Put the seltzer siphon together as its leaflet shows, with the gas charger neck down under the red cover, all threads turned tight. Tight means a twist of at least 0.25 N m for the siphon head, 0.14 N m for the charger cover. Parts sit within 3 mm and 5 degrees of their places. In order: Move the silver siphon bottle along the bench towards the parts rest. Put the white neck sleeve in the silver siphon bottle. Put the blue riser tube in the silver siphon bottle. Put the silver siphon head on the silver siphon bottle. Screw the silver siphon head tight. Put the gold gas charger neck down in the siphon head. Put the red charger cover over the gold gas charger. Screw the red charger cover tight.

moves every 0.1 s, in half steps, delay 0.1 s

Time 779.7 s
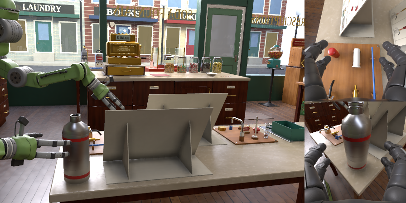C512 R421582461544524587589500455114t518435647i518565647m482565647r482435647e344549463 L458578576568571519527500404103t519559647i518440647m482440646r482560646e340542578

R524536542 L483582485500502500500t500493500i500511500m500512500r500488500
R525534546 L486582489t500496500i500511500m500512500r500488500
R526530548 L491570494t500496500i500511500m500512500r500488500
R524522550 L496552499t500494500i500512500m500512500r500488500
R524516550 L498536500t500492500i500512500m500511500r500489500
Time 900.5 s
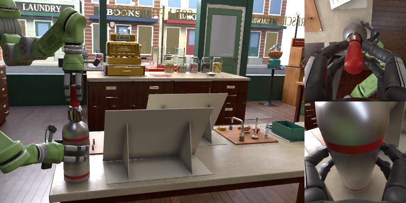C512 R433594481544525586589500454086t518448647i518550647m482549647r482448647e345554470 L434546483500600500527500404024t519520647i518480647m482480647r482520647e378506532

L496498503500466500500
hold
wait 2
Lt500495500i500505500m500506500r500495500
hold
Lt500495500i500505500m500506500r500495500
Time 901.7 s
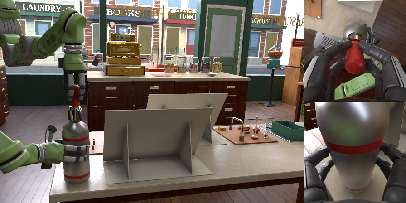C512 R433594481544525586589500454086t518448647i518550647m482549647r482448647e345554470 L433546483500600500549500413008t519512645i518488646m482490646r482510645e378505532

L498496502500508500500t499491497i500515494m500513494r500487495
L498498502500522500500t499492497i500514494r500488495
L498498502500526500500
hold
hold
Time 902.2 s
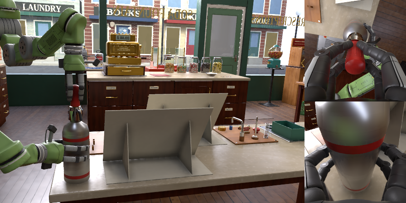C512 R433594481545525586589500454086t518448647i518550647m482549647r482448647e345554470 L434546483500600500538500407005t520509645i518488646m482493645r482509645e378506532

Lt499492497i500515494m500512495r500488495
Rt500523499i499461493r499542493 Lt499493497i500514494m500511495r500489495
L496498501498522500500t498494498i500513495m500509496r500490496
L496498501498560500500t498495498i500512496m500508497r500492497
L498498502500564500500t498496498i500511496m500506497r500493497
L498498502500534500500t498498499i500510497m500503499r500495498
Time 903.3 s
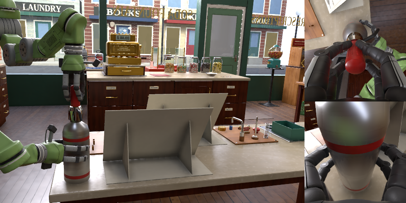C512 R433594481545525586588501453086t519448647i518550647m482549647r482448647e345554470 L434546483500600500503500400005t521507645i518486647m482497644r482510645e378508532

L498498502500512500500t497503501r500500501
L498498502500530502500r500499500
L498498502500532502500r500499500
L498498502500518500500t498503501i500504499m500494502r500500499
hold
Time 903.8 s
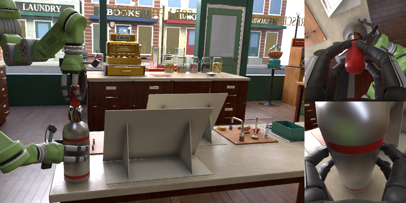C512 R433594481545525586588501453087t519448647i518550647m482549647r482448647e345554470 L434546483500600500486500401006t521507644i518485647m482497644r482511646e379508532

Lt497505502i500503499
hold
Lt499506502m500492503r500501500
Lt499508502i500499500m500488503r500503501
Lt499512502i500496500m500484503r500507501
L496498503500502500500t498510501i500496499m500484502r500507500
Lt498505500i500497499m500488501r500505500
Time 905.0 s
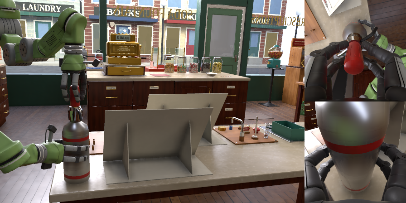C512 R433594481545525586589500454086t518448647i518550647m482549647r482448647e345554470 L434546483500600500499500400024t519520646i518480646m482479646r482520646e379507532

L496498503500446498500
L496498503500474498500
hold
hold
hold
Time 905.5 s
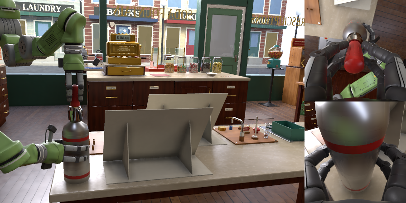C512 R433594481545525586589500454086t518448647i518550647m482549647r482448647e345554470 L434546483500600500535500406024t519520646i518480646m482480646r482520646e378505532

Lt500496500i500505500m500505500r500495500
hold
Lt500496500i500505500m500505500r500495500
Lt500496500i500505500m500505500r500495500
Lt500496500i500501500m500504500
Lt500496498i500508497m500508497r500492497
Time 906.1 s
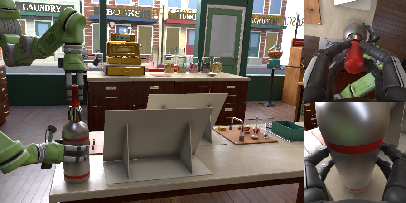C512 R433594481545525586589500454086t518448647i518550647m482549647r482448647e345554470 L434546483501600500535500406013t519514646i518485647m482486647r482513647e378505532

Lt500491495i500517492m500516492r500485492
Lt500491495i500517492m500516492r500485492
L498498502500508500500t500490495i500518492m500516492r500485492
L498498502500524500500t499487494i500522489m500519491r500482491
L498498502498526500500t499485492i500526486m500521489r500480489
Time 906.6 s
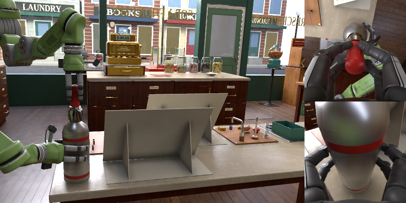C512 R433594481545525586589500454086t518448647i518550647m482549647r482448647e345554470 L434546483500600500528500404006t519510644i518488645m482492644r482507643e378506532

L496498503498516500500t499484492i500527485r500480489
Lt499486493i500526486m500521488r500479488
hold
Li500525487m500520489r500480489
L498498500500520500500
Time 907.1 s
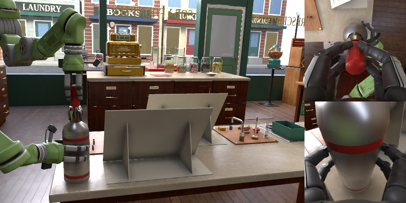C512 R433594481545525586589500454086t518448647i518550647m482549647r482448647e345554470 L434546483500600500521500402005t520509644i518488645m482493644r482507643e378506532

L498498502500558500500t499487494i500524488m500518490r500481490
L498498502500564500500
L498496502500536500500t498491495i500522489m500515492r500482491
Lt497494496i500521490m500511493r500484492
Lt497496498i500518492m500508495r500486493
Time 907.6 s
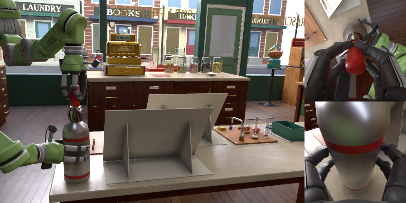C512 R433594481545525586588501453087t519448647i518550647m482549647r482449647e345554470 L434546483500600500487500401001t522505643i518488645m482497642r482508644e379508532

Lt497497498i500517493m500507496r500487494
Lt499498499i500514494m500505497r500489495
Lt499505501i500505498m500495501r500499499
Lt499513503i500493501m500484503r500510502
Lt499516504i500489502m500481504r500514503
Lt498515503i500488502m500481504r500515503
L496500503t497507501i500493500m500486502r500509501
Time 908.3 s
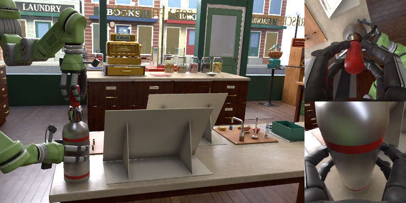C512 R433594481545525586589500454086t518448647i518550647m482549647r482448647e345554470 L434546483500600500487500401023t521520646i518481647m482482646r482518646e379508532

Lt498501500i500498500m500496500r500503500
Lm500501500
L496486503r500499500
L496466503m500502500
L496450503
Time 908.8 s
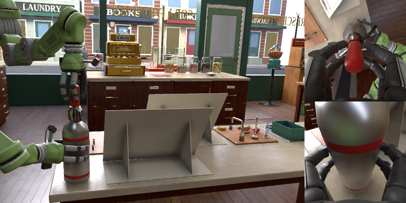C512 R433594481545525586589500454086t518448647i518550647m482549647r482448647e345554470 L434544483500600500487500401031t519523647i518477647m482476647r482524647e379507532

L496442503
L496444503
L498454502
L498470502
hold
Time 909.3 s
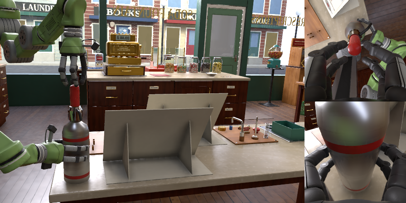C512 R433594481545525586589500454086t518448647i518550647m482549647r482448647e345554470 L434531483500600500487500401031t519523647i518477647m482476647r482523647e379496531

hold
hold
Rt500511500i500480499m500480499r500522499 L481498516492500491500
Rt500501500i500500501m500500501r500500501 L465496529484500483500
Rt500499500i500501500m500501500r500499500 L453496542482500479500
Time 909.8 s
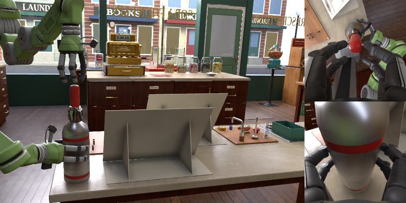C512 R433594481545525586589500454088t518447647i518551647m482550647r482447647e345554470 L431530485506600494486495401031t519523647i518477647m482476647r482523647e374501536

R496496499t500499500i500501500m500501500r500499500 L450496544479500478500
R488490482t500498500i500501500m500501500r500499500 L452498544479500478500
R478482461t500497500i500502500m500502500r500498500 L453498542481500477500
R472478448t500493500i500508500m500509500r500492500 L453496540481500477500
R469476445t500492500i500509500m500510500r500491500 L453498540482500479500
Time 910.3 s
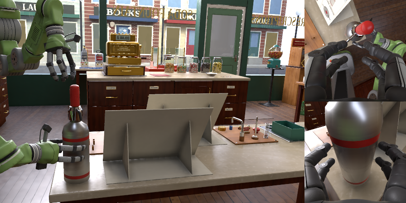C512 R430592476545525586589500454095t518443647i518554647m482553647r482445647e345553469 L420529495526594477484481403031t519523647i518477647m482476647r482523647e361518547

R475478454t500495499m500508499 L460498534484500483500
R481484467i500503499e504492489 L471498528489500488500e476548521
R491492483e504492491 L483500518495500493500
Re503496495
Rr500500499
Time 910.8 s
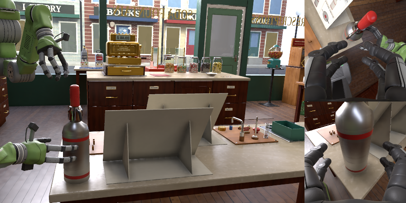C512 R425588466545525586589500454109t518437646i518562647m482563647r482437647e345551465 L413529502538586466481472406031t519523647i518477647m482476647r482523647e352533555

hold
hold
hold
R496496503
hold
R498498502
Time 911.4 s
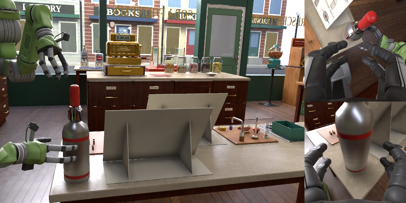C512 R425588466545525586589500454110t518437646i518562646m482563647r482437646e345551465 L413529501538586467481472406031t519523647i518477647m482476647r482523647e352533555

hold
hold
hold
hold
hold
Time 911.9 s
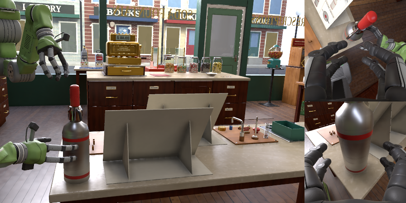C512 R425588466545525586589500454110t518437646i518562646m482563647r482437646e345551465 L413529501538586467481472406031t519523647i518477647m482476647r482523647e352533555

hold
hold
hold
hold
hold
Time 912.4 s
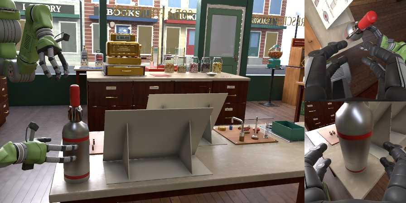C512 R425588466545525586589500454110t518437646i518562646m482563647r482437646e345551465 L413529501538586467481472406031t519523647i518477647m482476647r482523647e352533555

done
